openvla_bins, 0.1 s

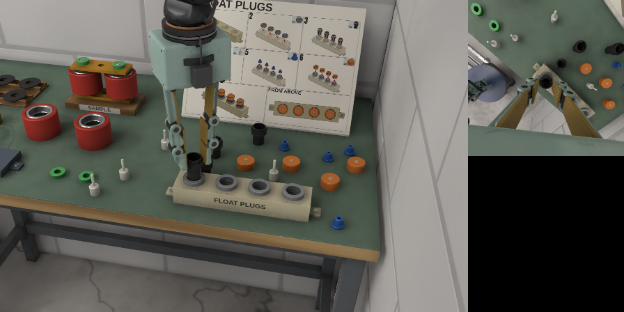R -78 -6 957, -2 81 58, 91 -23 35, 36. Base. Camera 661, 2 -81 -58

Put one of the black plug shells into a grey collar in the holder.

128 129 129 128 128 128 40 128 128 128
